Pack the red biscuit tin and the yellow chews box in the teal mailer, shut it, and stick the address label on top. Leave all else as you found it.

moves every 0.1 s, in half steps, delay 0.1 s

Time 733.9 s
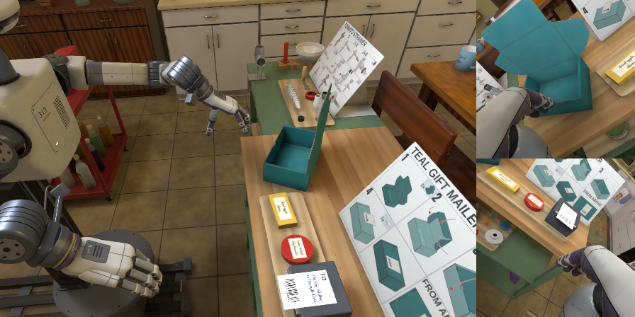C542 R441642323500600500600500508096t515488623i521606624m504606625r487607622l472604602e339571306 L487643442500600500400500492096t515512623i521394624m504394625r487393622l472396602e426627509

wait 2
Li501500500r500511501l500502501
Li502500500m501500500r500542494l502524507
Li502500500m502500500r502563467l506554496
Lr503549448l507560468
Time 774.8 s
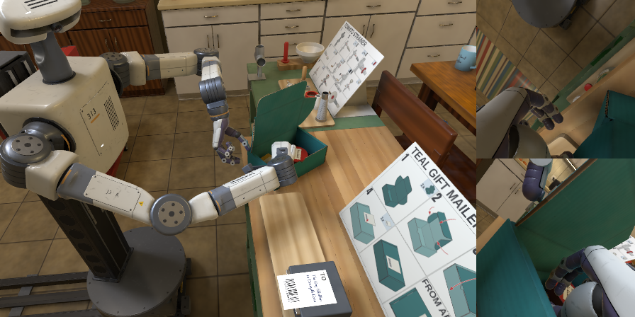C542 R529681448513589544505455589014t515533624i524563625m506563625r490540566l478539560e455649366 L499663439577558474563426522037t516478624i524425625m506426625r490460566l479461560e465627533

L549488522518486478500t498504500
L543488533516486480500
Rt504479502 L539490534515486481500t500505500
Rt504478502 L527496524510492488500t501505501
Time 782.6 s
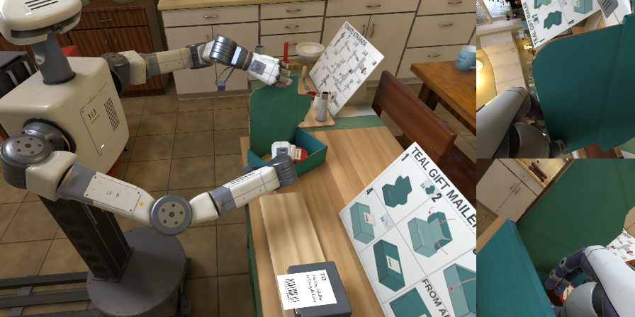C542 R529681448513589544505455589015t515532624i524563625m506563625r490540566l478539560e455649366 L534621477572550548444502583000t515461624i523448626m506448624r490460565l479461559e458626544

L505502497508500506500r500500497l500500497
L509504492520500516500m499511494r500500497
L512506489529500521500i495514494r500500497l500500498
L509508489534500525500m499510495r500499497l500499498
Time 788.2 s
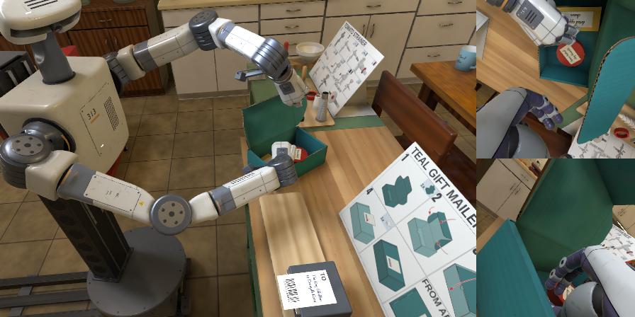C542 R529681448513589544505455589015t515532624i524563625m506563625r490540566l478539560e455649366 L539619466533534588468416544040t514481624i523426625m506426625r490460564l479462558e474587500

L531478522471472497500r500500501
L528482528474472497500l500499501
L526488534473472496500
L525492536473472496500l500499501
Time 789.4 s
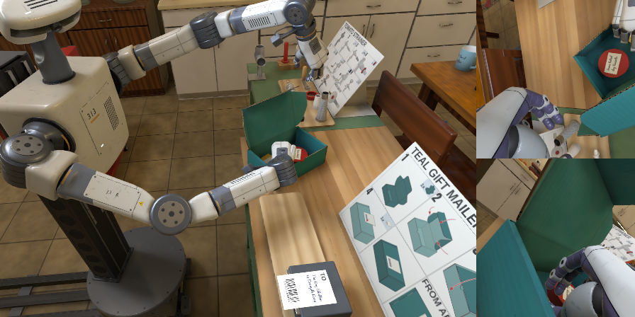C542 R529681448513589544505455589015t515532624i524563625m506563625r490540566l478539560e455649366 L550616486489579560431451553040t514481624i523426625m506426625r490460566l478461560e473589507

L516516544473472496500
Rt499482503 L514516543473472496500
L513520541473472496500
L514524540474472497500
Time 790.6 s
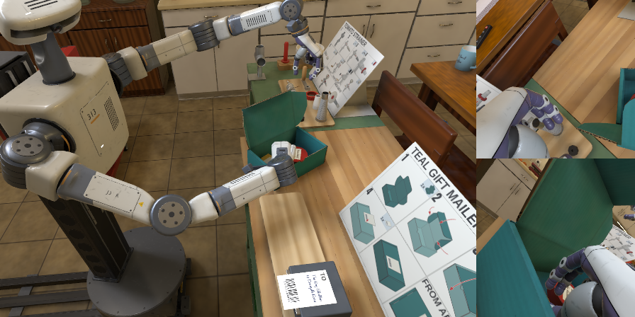C542 R529681448513589544505455589015t515532625i524563625m506563625r490540566l478539560e455649366 L555630507480598495404481522040t514481624i523426625m506426625r490460566l478461560e467601532

Rt500482501 L508544525471472497500
L506546521473472496500e471532546
L506548515473472496500
L504548511474472497500
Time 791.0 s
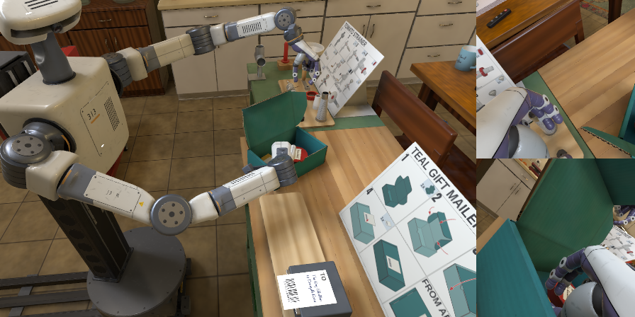C542 R529681448513589544505455589016t515532623i524563625m506563625r490540566l478539560e455649366 L556638511485595472401486506040t514481624i523426625m506426625r490460566l478461560e462609540

L503550505473472499500
Rt500483503 L504548501471472497500
L504550495471470497500
L502550491473470496500
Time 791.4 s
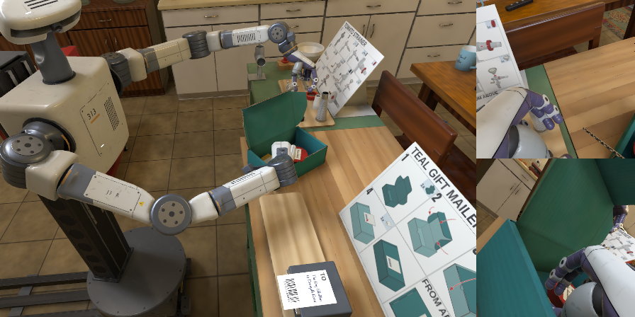C542 R529681448513589544505455589016t515532623i524563625m506563625r490540566l478539560e455649366 L556647511495587452401487488040t514481624i523426625m506426625r490460566l478461560e456616547

Rt500484503 L500548487473472496500
L500548484473472496500
L501546480471472497500
L501544477474474497500e480516515
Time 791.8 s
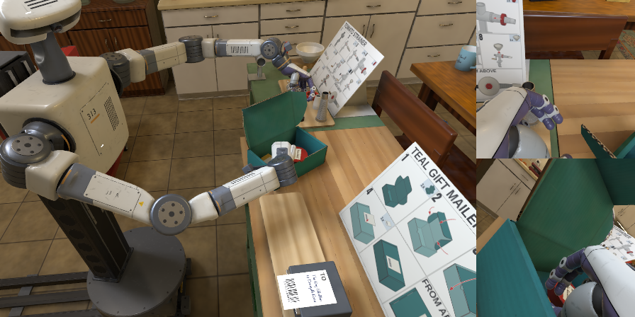C542 R529681448513589544505455589015t515532624i524563625m506563625r490540566l478539560e455649366 L556656507509576436405486471040t514481624i523426625m506426625r490460566l478461560e450622553

L501528486483484499500
L502512494
hold
Rt501484503
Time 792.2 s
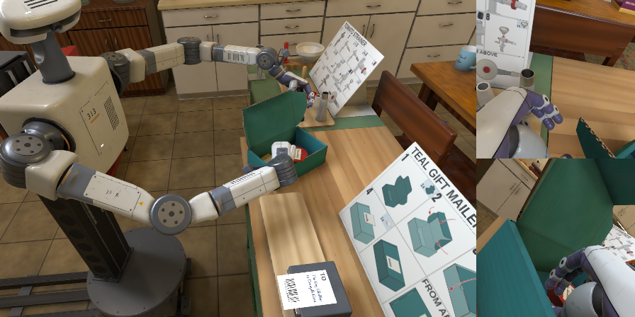C542 R529681448513589544505455589015t515532624i524563625m506563625r490540566l478539560e455649366 L556660505516569430408484463040t514481624i523426625m506426625r490460566l478461560e447624555

hold
L513500493
L534494481
L549490465502504501500
L552492452500508503500
L546498447500510503500
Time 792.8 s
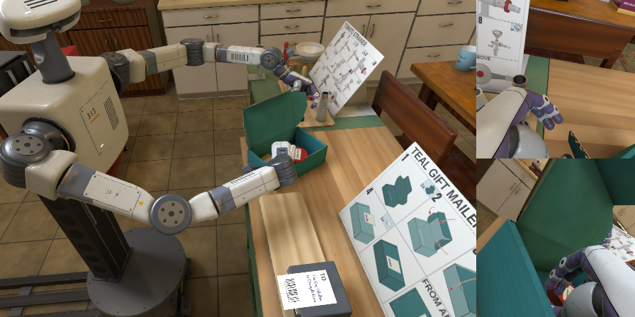C542 R529681448513589544505455589015t515532624i524563625m506563625r490540566l478539560e455649366 L561659501515570430408484464040t514481624i523426625m506426625r490460566l478461560e452625550

L539506446501512506500t501499500
L534512445501514506500t502499500
L528516443501518506500
L515512443501520506500t504499501
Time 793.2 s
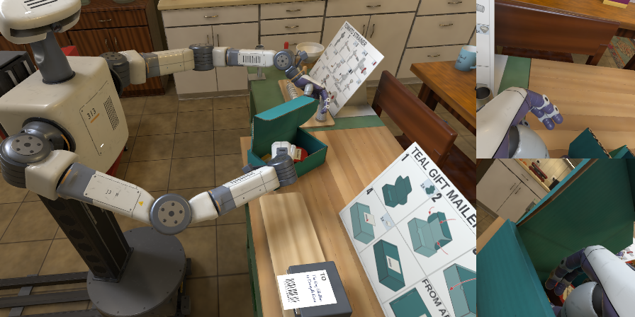C542 R529681448513589544505455589015t515532624i524563625m506563625r490540566l478539560e455649366 L568659491506570429406481473041t512481624i523426625m506426625r490460566l478461560e462625539

L501504444499524507500t505499501
L488498449501526508500
L475492454501526508500t505500500
L466490462500528510500t504501500
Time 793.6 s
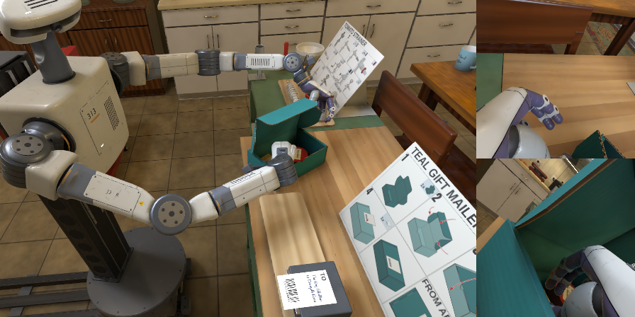C542 R529681448513589544505455589015t515532624i524563625m506563625r490540566l478539560e455649366 L568660480491570429404476488038t514479625i523426625m506426625r490460566l478461560e468626529

L460490470500528510500t503502500e505488497
L468494479499522507500t502504500
L483498489
L508502509500498500500t501505500
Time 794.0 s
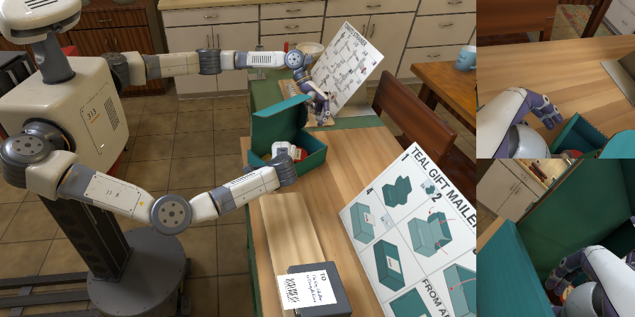C542 R529681448513589544505455589015t515532624i524563625m506563625r490540566l478539560e455649366 L560657474475569433405471506037t516478624i523426625m506426625r490460566l478461560e469624528

L536504535500484497500
L549506558501476493500t500504501
Rt500483503 L542508573501474493500t499503501
L508508579499478492500t498502501
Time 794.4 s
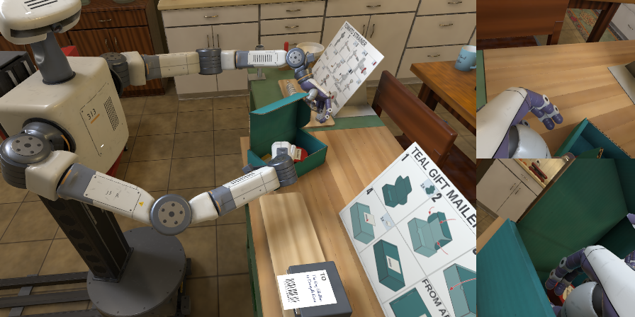C542 R529681448513589544505455589015t515532624i524563625m506563625r490540566l478539560e455649366 L564657479481570431404473499041t517482624i523426625m506426625r490460566l478461560e469624527

Rt500483502 L459506575495488493500t498499500
L428492570494496492500t498497499e418508614
Rt500482502 L423468566492498494500
L431444560494498495500
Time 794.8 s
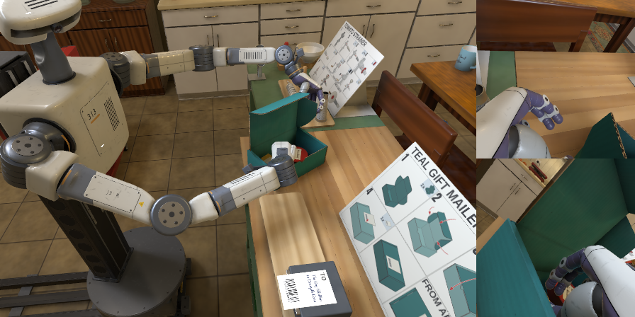C542 R529681448513589544505455589015t515532624i524563625m506563625r490540566l478539560e455649366 L559657494492569428403478489041t515482625i523426625m506426625r490460566l478461560e459626543

L443424554494500495500
L456410539492500494500
L468402520491500495500
L483432483493500497500
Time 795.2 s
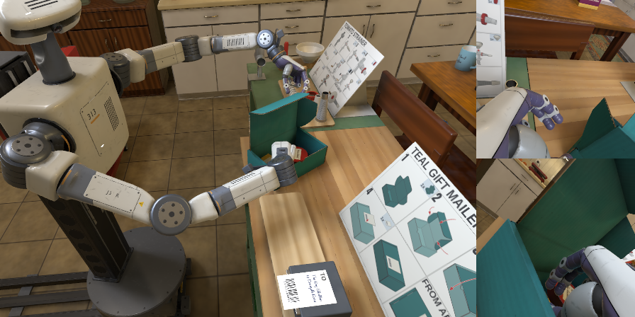C542 R529681448513589544505455589016t515532624i524563625m506563625r490540566l478539560e455649366 L547642505497566425402482489040t515481624i523426625m506426625r490460566l478461560e445622557

L502490440494500495500e505498497
L515544415494500495500e512514489
L521572414492500494500e520528482
L516566436e514524486
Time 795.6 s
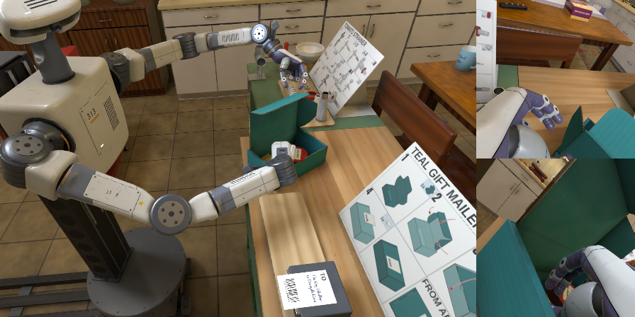C542 R529681448513589544505455589015t515532624i524563625m506563625r490540566l478539560e455649366 L545637496499562422402485489040t515481624i523426625m506426625r490460566l478461560e445621557

L510538469497500497500e506516492
hold
hold
hold
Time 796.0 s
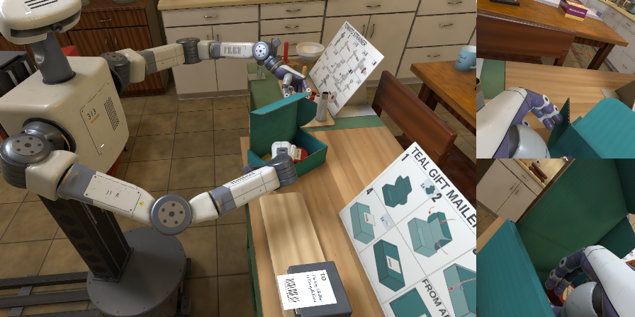C542 R529681448513589544505455589016t515532624i524563625m506563625r490540566l478539560e455649366 L547645487501560420401488490040t515481624i523426625m506426625r490460566l478461560e447625555

R499488492t500476502i500507501m500507500 Lt500506500i501494500m500494500
R499454486t500461499i500519500m500519500e506478471 Lt500518500i501482500m500482500
R500424482500502500500t501450493i500527501m500529500e508466462 L502502501t500521500i500479500m500479500
R500408482501506498500t500476496i500526500m500526500e507462459
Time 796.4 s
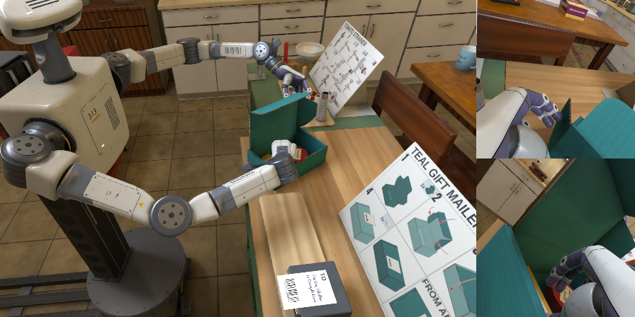C542 R529678446512589543505456590046t515510626i524571626m506571626r490540566l478539560e455647363 L547645487501560420401487490055t515488624i524418626m506418626r490460566l478461560e447625555

R502406476500516497500t500499500
R507408469501528496500t500512503i500506499
R508406465501536493500t500510502
R504404467502536491500
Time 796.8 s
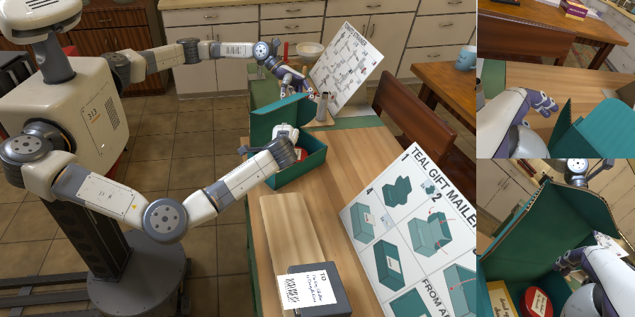C542 R530659442519589542514455588090t515492624i524596626m506597626r490540566l478539560e455640353 L547645488501560420401487490084t515503624i523403625m506403626r490460566l478461560e446625556

R494402469502536491500e489440434
R483402473503536493500e488432439
R465404479502534494500
R448412488502534494500
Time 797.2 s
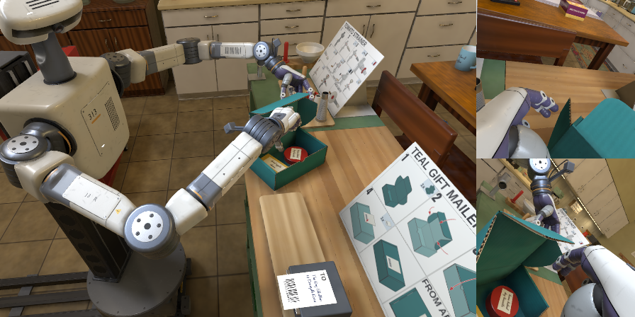C542 R530639435534587536533453582085t515497624i524596625m506597626r490540566l478539560e453629340 L547645488501560420401487490085t515503624i523403625m506403625r490460566l478461560e446625556

R428438506501534493500
R416464527499532494500
R414498549501532496500
R430524564502532494500
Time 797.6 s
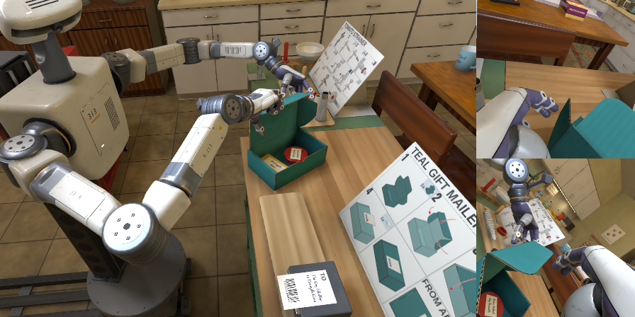C542 R516625435546585527549451572085t515497624i524597625m506597626r490540566l478539560e450620333 L547645487501560420401487490085t515503624i523403625m506403625r490460566l478461560e446624556

R455548577502530494500
R480552579502528494500
R493538553501518496500
R498514522
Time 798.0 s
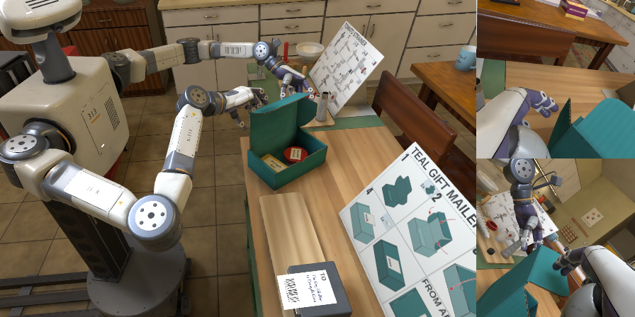C542 R507633449554582518561447559085t515497624i524597625m506597626r490540566l478539560e456628346 L547645487501560420401487490085t515503624i523403625m506403625r490460566l478461560e446624556

hold
R500500497
hold
hold
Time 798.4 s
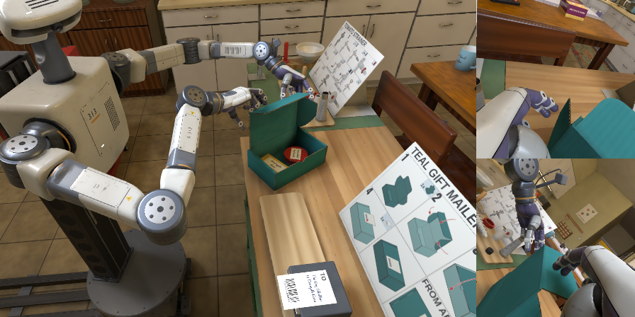C542 R506634452555582516562447557085t515497624i524597625m506597626r490540566l478539560e457630350 L547645487501560420401487490085t515503624i523403625m506403625r490460566l478461560e446624556

hold
R500502500 L496498499
hold
hold
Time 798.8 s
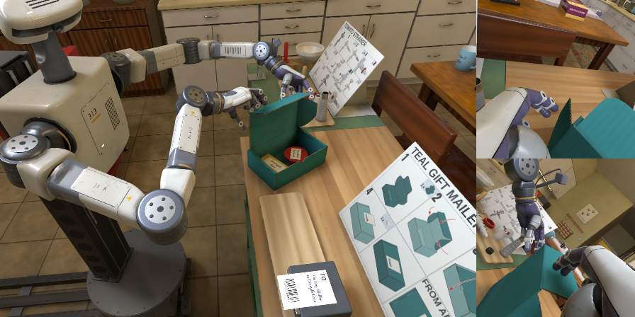C542 R507634452555582516562447558085t515497624i524597625m506597626r490540566l478539560e457630349 L547645487501560420401487490085t515503624i523403625m506403625r490460566l478461560e446624556

hold
R516506500 L496500486
R531512500 L493498471
R542518496 L486498463
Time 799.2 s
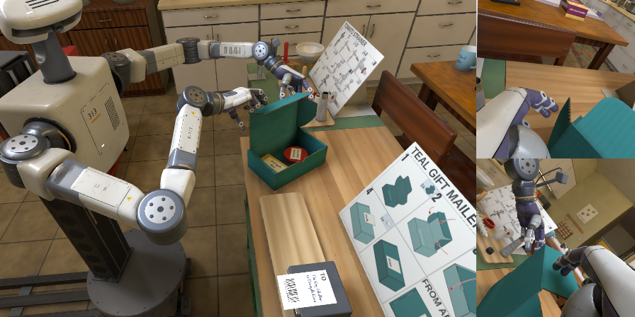C542 R507635452555582516562447558085t515497624i524597625m506597626r490540566l478539560e457630350 L546645487501560420401487490085t515503624i523403625m506403625r490460566l478461560e446624556

R543518494 L484498466
R545520495502502501500 L480494471
R542520498503502503500 L481494472502498501500
R539522490511506512500t500502501 L496498471505496507500i501503501
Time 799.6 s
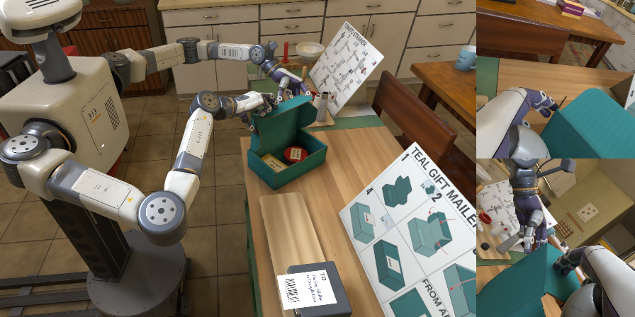C542 R516638451555582516563447557086t515495624i524597625m506597626r490540566l478539560e457632350 L543644480501560420401487490086t515503624i523401625m506403625r490460566l478461560e446624556

R534524474519510521500e491514485 L511506468506496512500
R533528462523512526500t501503501 L521510468507494513500i501505501
R533532462524512527500t502504501 L522514466509494515500i500506501
R528534469524512527500t501504501i500497501m500499500 L520516470509494515500
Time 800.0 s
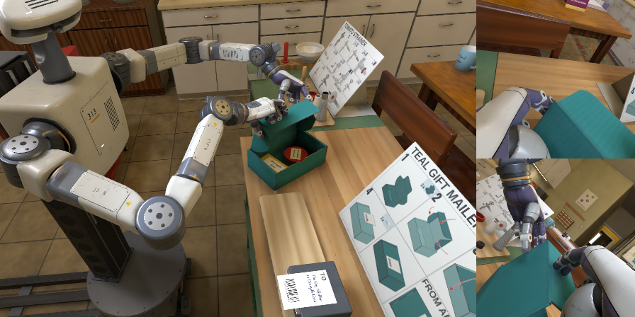C542 R522642447546586523571449548087t514495624i524598625m506597626r490540566l478539560e455634348 L544645474499563422403481486087t515503624i524400625m506402625r490460566l478461560e451623552

R527538470523514529500t501508501i500495501m500497500r500500498l500500498 L518520471509492515500i500506501m501502500
R523542472523514529500i499494501r500500497l501500497 L519522474509492515500
R521546474523512529500r500500497 L517526475509494515500m500502500e529490467
R519548477523512529500t502507501i499493501m500497500r500500497l501500498 L516528477509494515500i499505501m500502500
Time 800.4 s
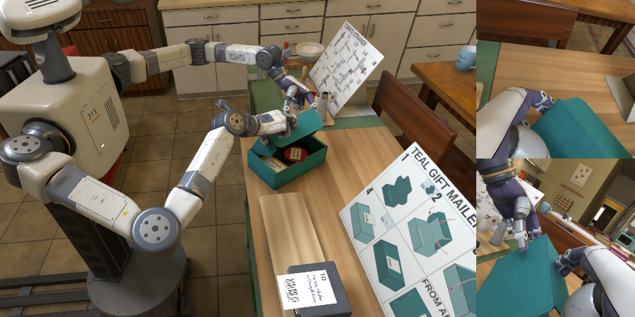C542 R527648441533588534583456533083t513499625i524598625m506595626r490540564l479539558e453639345 L548648468497568426406473479085t515503624i525402625m507402625r490460566l478461560e457622545

R515548481520510526500t502507501r500500497l500500498 L515528479510492513500i499505501
R511548483501500521500t502504501r500500497l500500498 L514524480516490508500
R512544482483486515500t501502500i500495501m500501500r500501498l500501498 L515518484523486501500
R512542482473478511500t500500499 L514514486527484496500m499501500
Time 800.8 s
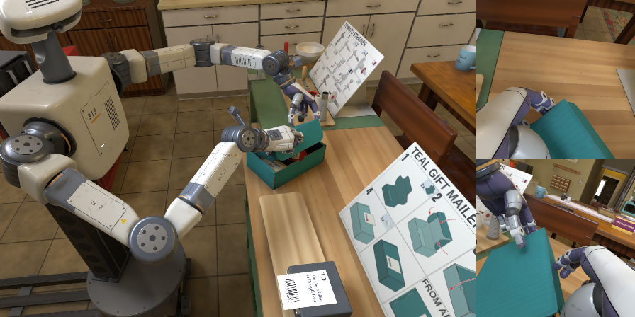C542 R530657437520588543591467524078t515501625i524597625m506592626r490540561l479539555e451643344 L551654464495573432410467472084t515503624i524404626m507404625r490460566l478461560e463620539

R512538482473476511500i500496501r500501500l500501500 L511516486527484496500i500503500m499500500
R511528486471476510500i500497500r500500502l500500502 L509518486528486497500i500502500m500499500
R513518487471476510500i501497500 L507520488528486497500i500500499
R514512489471476510500i501497500r500500502l500499502 L506522489527486496500i500498499
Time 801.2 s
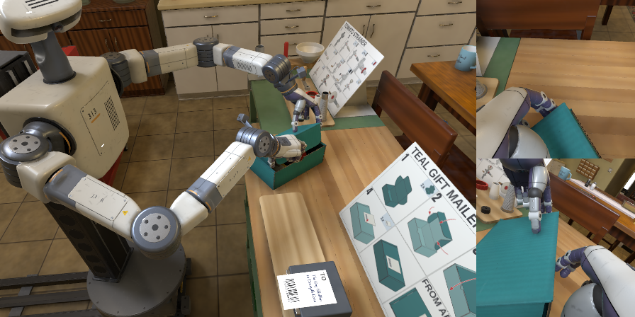C542 R532664432508596528588481543079t515500624i523595626m506593626r490541561l478540555e454637346 L553657462504584446413476457083t515503624i523407626m506404625r490460566l478461560e467617533

R513510487474478510500t500496500i501503500m500504500r500500502l500500502 L505522491524486496500i500496500
R509504492483484505500l500500502 L504518495517490498500t501499501
R504500495i501504500r500500502
Ri501503500r500500502l500500501 L500506500t501498501
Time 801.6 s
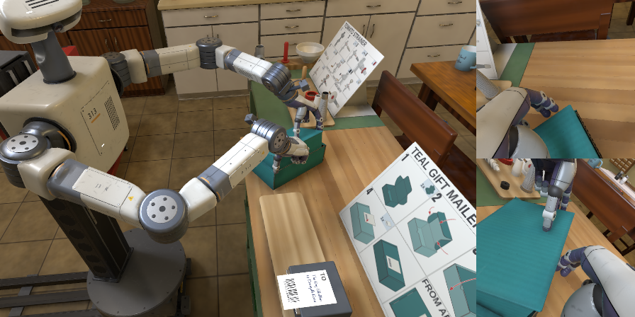C542 R534667429499599512581494558083t515498624i523596626m506596626r490541563l478540557e457631352 L554661461510591460417486446086t514505624i523403626m506403625r490460566l478461560e470616527

Rl500500501 Lt501497501
Rr500500502
R503498493i501500499l501499501e501494496
R506494479e499492489 Lt500497500e503494500
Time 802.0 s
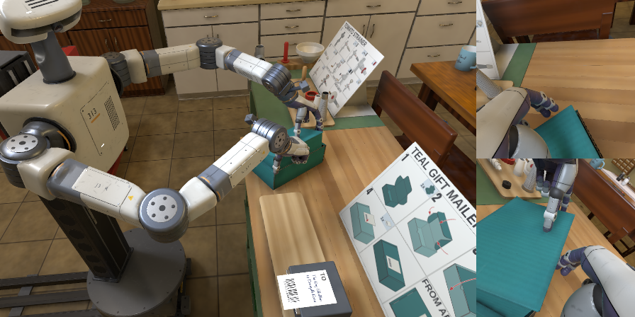C542 R534666429499599511581494558086t515497624i524598626m506597626r490541565l478540559e457631351 L554661461510592461417486446086t515504625i523403626m506403625r490460566l478461560e470616526

R508484468i500499500e497488482 L505510497502504494500
R505476463 L515520491501508486500t500497500
R501466464 L519532490502512481500
R495458468 L516536493502514481500
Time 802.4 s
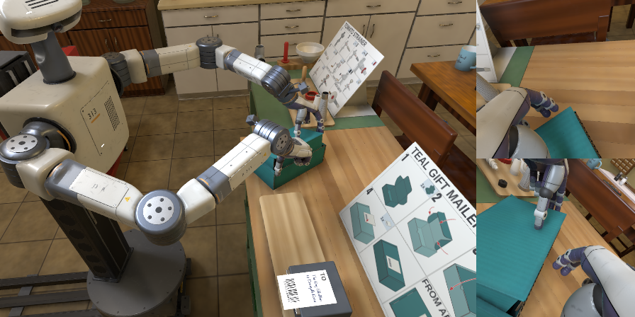C542 R535663424499599511581494558086t515497624i524598625m506597626r491541566l479539559e457629348 L556662460513591461415490448086t515505624i523403626m507403625r490460566l478461560e470616526

R493450471 L512534494503512484500t501496500
R490448471 L510530498501508486500
R491462477 L506522499500504490500t500496501
L504514501
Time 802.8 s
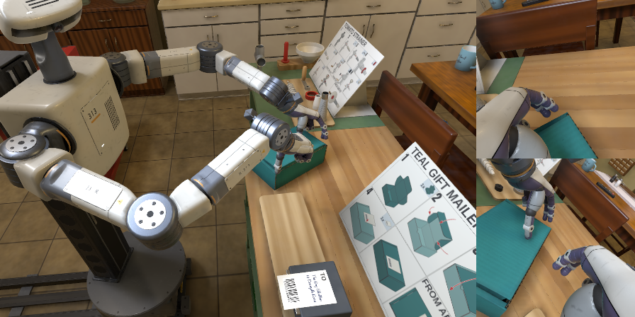C542 R533654417499599511581494558086t515497624i524597625m506597626r491541566l479539559e455625343 L558668459520590461411500455085t516503624i523403626m507403625r490460566l478461560e469620527

Lt499497501
R502502501 Lt499497500
Lt498497500
R498502493501502498500t500507500i500494500m500495500 L502500501t498492500i500505500m500506500
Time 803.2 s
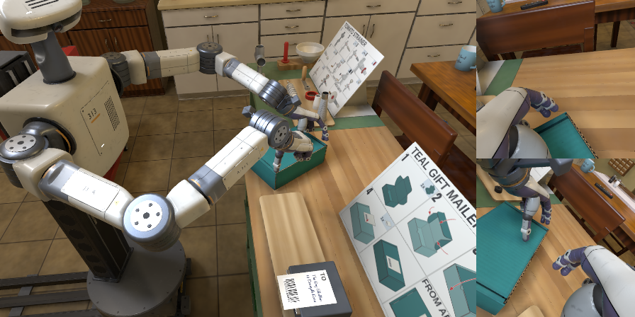C542 R533652416499599511581494558086t515497624i524597625m506597626r491541566l479539559e455624342 L559669459521589460410502456085t516503624i523403626m507403625r490460566l478461560e469621528

R486508457503508487500t500513500i500488500m500488500 L500476503503502500500t499486500i500511500m500512500
R471514415507514475500t500512500i500489500m500489500e436526399 L496448505503508500500t499487500i500510500m500512500
R460518388511518468500t500512500i500489500m500488500 L484432513507526498500t500489500i500510500m500512500
R454518388512518466500t500501500i499500500m500499500 L471438523515546497500t500490500i500510500m500511500e472466550
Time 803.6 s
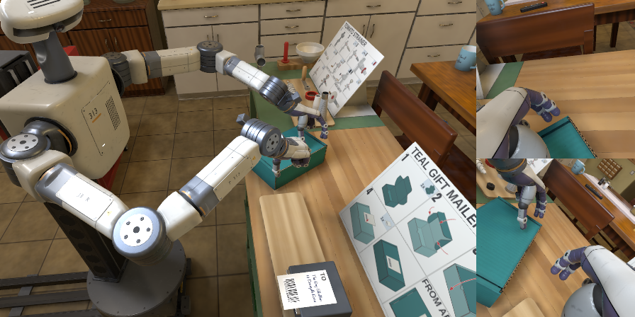C542 R530653408508599513583486554064t515508624i524587626m506587626r491541566l479539559e448627332 L559664459520590461409502458063t515491624i523413626m506414625r490460566l478461560e469619529

R455518394509518466500t500508500i499496500m500496499r500500499l500500499 L460452537518558497500t500497500i500510500m500505500e465468559
R458520399509518466500t500503500i500495500m500495500r499500500l500500501 L453468545517562498500t500498500i500505500m500504500e461478561
R459522395509518466500t500503500i500495500m500495500l500500501 L451478545517562498500t500497500i500503500e459488557
R458522393511518468500i500499500m500499500 L447480542517562498500t500501500m500501500e458490551
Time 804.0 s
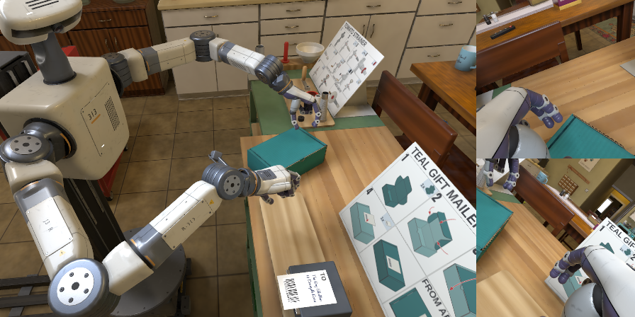C542 R522656385534592517583462541050t515515624i523580626m506580625r490540566l479539559e426634311 L551654466509594466400507494045t515484624i523424626m506423625r490460566l478461560e463613540

R458522391511518468500t501512498i500495499m500495498r500500498l500500498 L445486543517564498500t500494499i500505499m500504499r500500499l501500499
R459522395511518468500t500502500i500498500m500498500r501500500l500500499 L446488544517562498500t500499500i500501500m500501500r500500501l501500500
R466520408508516471500t500508499i500494500m500494500r500500499 L453492539515556497500t500492499i500503499m500503499r500500499l500500499
R475518420507514475500t499495501i500501500m500501501r500500501l500500501 L459494534514548499500t500501500i500498500m500499500r500500501l500500501
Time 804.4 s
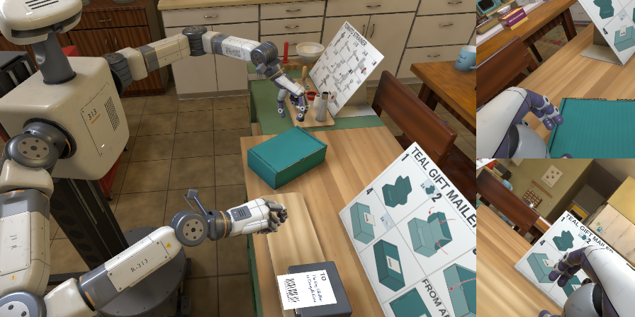C542 R514660364557580518576440527039t516522624i523576625m506576624r490540565l479539559e401639300 L540651475498597477408507538038t515480624i523428625m506427625r490460566l479461559e455612549

R479518424506512477500i500501500 L462496531513544500500t500501500
R481518422506514477500 L461494532513544500500m500498501
R482520421507514475500 L458494533514546499500
R490520414507516472500 L466494526511538499500
